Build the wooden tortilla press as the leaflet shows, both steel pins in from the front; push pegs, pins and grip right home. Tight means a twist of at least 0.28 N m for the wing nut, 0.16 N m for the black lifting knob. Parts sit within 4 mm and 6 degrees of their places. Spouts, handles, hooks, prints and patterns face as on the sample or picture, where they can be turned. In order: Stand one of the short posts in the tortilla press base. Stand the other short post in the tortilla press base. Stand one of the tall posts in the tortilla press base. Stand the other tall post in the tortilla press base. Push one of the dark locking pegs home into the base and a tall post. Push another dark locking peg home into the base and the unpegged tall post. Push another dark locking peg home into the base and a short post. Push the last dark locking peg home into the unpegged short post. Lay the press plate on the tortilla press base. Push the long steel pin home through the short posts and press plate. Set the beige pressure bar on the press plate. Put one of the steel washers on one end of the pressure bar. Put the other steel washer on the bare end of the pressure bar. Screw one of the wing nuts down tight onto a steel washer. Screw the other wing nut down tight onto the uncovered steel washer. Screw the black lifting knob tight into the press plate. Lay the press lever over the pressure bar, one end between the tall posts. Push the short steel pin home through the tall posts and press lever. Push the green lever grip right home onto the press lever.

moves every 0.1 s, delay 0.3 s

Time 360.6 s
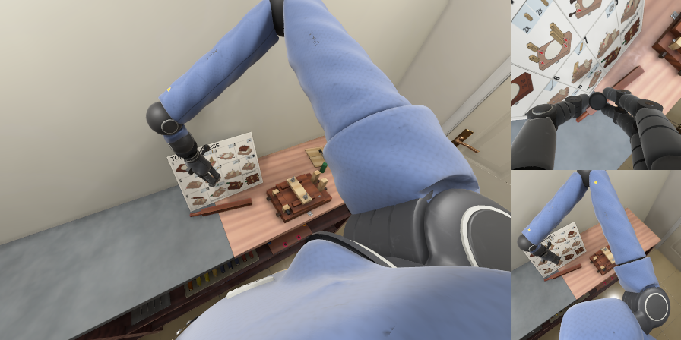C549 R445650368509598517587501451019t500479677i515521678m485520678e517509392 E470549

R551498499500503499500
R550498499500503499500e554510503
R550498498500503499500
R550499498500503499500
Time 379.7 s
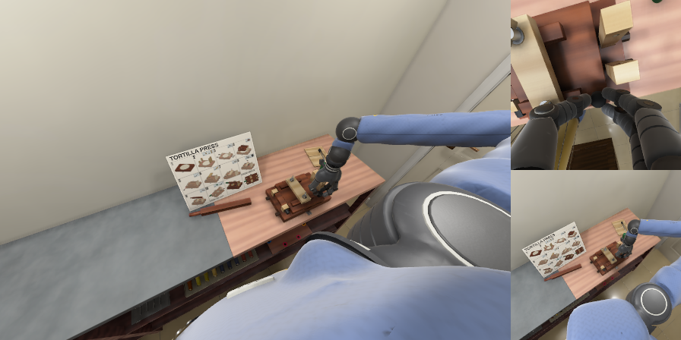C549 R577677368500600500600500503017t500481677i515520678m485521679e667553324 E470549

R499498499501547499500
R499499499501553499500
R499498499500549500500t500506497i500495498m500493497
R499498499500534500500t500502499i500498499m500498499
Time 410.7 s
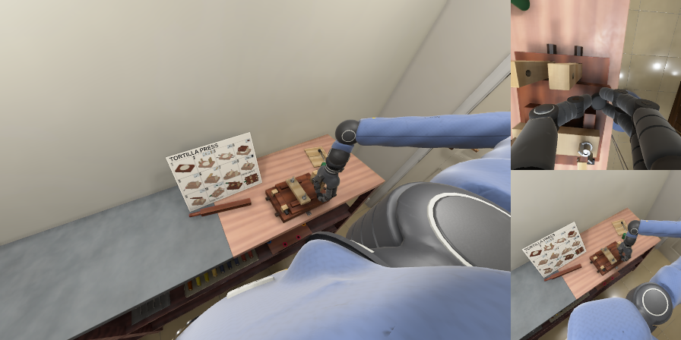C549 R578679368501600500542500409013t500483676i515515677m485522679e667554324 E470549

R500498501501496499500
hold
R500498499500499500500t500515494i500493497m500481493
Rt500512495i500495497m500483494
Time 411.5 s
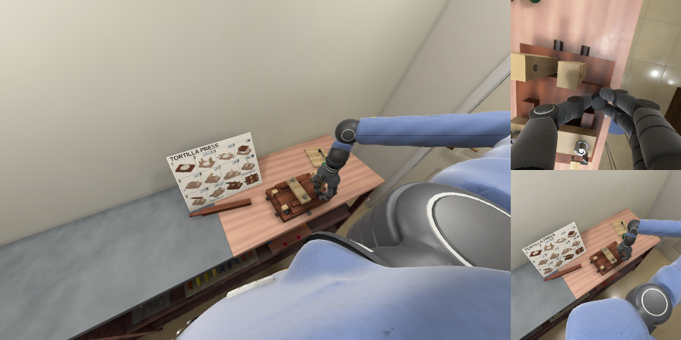C549 R579679369501600500552499415014t500482676i515516677m485522678e667554325 E470549

hold
Rm500481493
hold
Rm500480492
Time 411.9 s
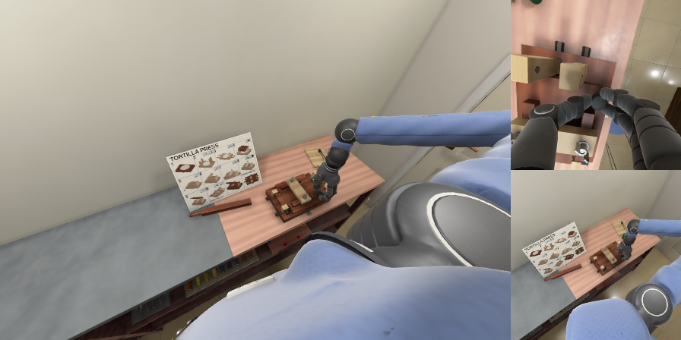C549 R579679370501600500552499415014t500483676i515516677m485522678e667554325 E470549

Rt500513495i500493497m500484494
Rt500504498i500498499m500494498
Rt500499500i500501500m500501500
Rt500498500i500502500m500502500
Rt500497500i500503500m500503500
Rt500496500i500504500m500503500
Rt500492500i500510500m500505499
hold
Rt500495501i500505501m500501500
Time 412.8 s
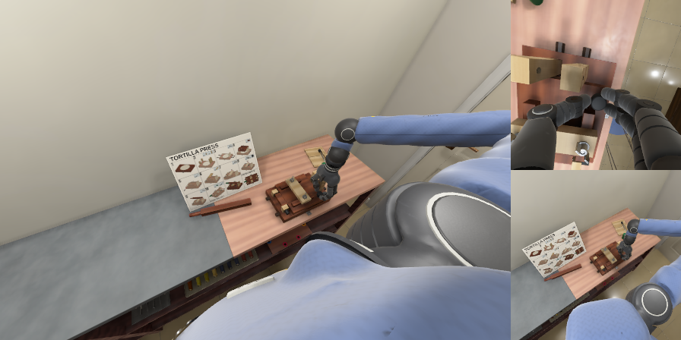C549 R579679370501600500552499415020t500480676i515519678m485526679e667554325 E470549

Ri500502500m500498500
Rm500498500
hold
hold
R500494499
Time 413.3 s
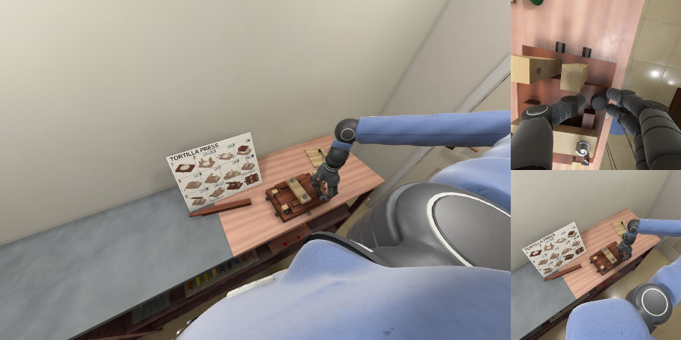C549 R579679370501600500552499415033t500472677i515527678m485528678e667554325 E470549

R500488499
R499482498
R499480498e504503491
R499486498
hold
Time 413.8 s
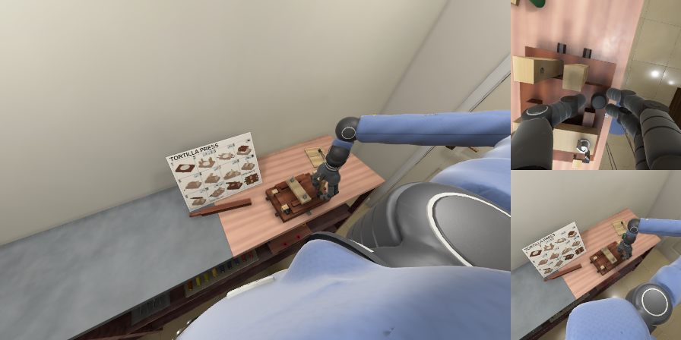C549 R579677370501600500552500415034t500472677i515528678m485528678e667554324 E470549

R500499499
hold
hold
hold
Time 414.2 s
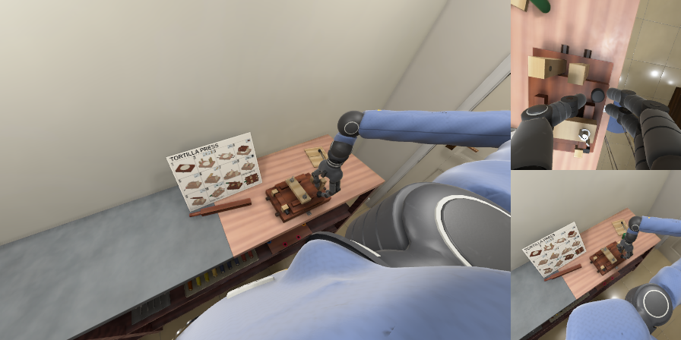C549 R579672370501600500552500415034t500472677i515528678m485528678e668554323 E470549

hold
R500498498
hold
hold
hold
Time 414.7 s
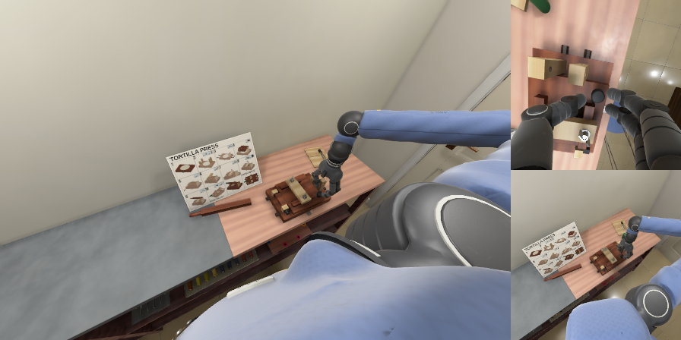C549 R579672370501600500552499415034t500472677i515528678m485528678e668554322 E470549

R488495498500501500500t500495500i500504500m500504500
R475492497500502500500
R463488496500503500500
R455486495500504500500
R451485495500504500500
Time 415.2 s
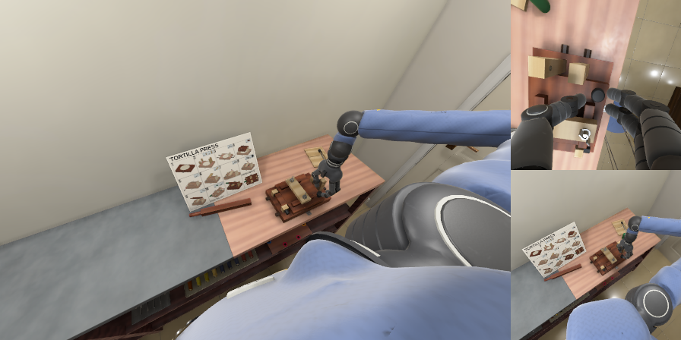C549 R578672370501600500552499415034t500472677i515528678m485528678e667554324 E470549

R450486495500504500500
R449488495500504500500e464492546
R449491495500504500500e459491544
R449493495500503500500e457491543
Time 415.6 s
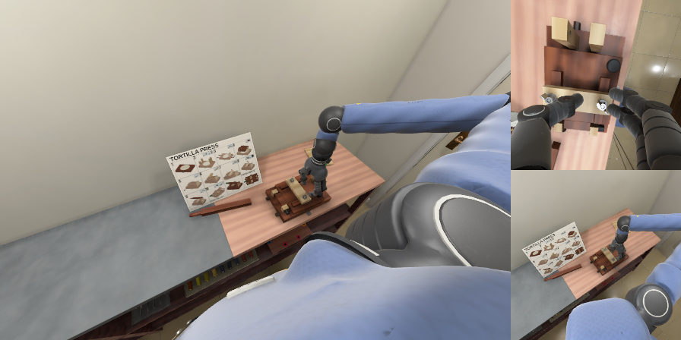C549 R558666369501600500547500412042t500467677i515531678m485532678e656552342 E470549

R448495495500503501500e453493540
R448497494500504501500e453495537
R448498494500504501500e451497534
R448500495500504501500e449498532
